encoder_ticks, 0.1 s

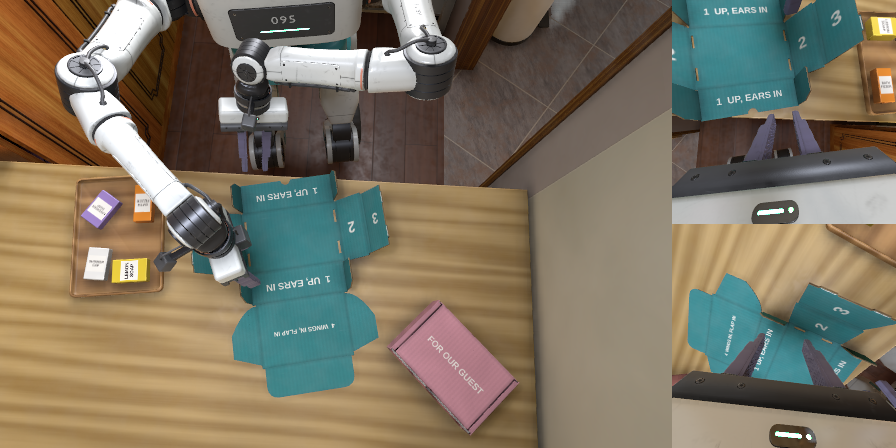R joints 115 17 -110 59 -63 83 -68, 605 -118 94, 12 11 -99, -95 -28 -15, 70. L joints 112 3 -91 109 -93 80 -69, 379 -96 59, 37 -16 -91, 2 -98 18, 32. Torso joints 205. Base. Camera 736 45 983, -22 3 -98, 9 100 1
3354,2245,794,2722,1330,2990,1269,70,3324,2086,1008,3292,987,2956,1265,32,205,0,0,2048

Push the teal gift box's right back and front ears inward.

3324,2170,779,2563,1340,3042,1294,70,3325,2016,984,3248,969,2960,1288,32,206,0,0,2048
